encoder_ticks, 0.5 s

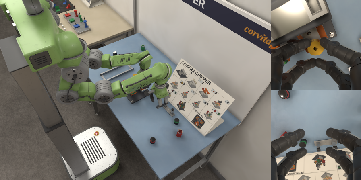R joints 24 -25 89 52 112 157 4, 435 -355 222, 0 0 -100, 10 99 0, 34, tips 18 -25 147, 18 25 147, -18 25 147, -18 -24 146. L joints -37 25 23 53 134 127 -35, 502 -120 103, 0 0 -100, 89 -46 0, 12, tips 21 12 145, 18 -16 145, -18 -4 143, -18 6 143. Torso joints 831. Base. Camera -48 -881 1174, 34 54 -77, 84 -55 -1
2324,1763,3059,2643,3327,3830,2095,34,18,-25,147,18,25,147,-18,25,147,-18,-24,146,1622,2332,2313,2657,3578,3494,1647,12,21,12,145,18,-16,145,-18,-4,143,-18,6,143,831,0,0,2048

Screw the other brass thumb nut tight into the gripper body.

2319,1817,2990,2657,3324,3831,2183,30,18,-23,147,18,23,147,-18,23,147,-18,-23,146,1615,2334,2314,2655,3581,3498,1647,5,21,14,145,18,-17,146,-18,-6,143,-18,7,143,831,0,0,2047
